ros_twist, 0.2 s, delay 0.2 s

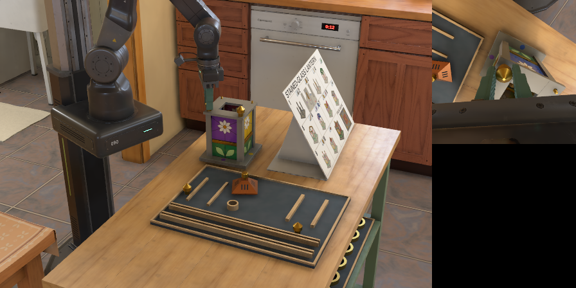R 344 172 194, 0 0 -100, -83 55 0, 24. Base. Camera 1669 -991 958, -66 59 -46, 67 74 -1

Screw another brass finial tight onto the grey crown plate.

twist: {linear: {x: 0.000, y: 0.000, z: 0.000}, angular: {x: 0.00, y: 0.00, z: 0.08}}
gripper: {position: 0.035}
cmd_vel: {linear: {x: 0.000, y: 0.000}, angular: {z: 0.00}}
